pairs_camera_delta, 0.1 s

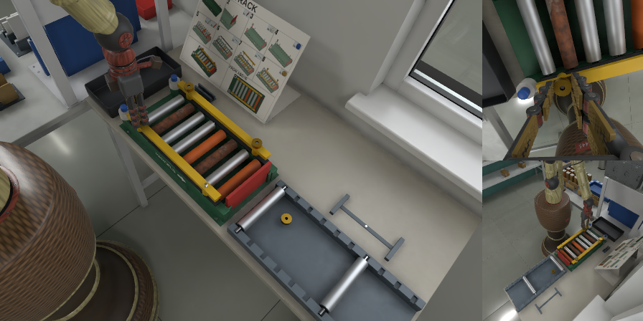R -291 -124 994, -6 55 83, 52 73 -45, 29. Camera 1694, 6 -55 -84

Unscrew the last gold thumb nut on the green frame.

position x=+0 y=-2 z=-2 rotation rx=-1.2 ry=+11.4 rz=+17.4 grip=+13
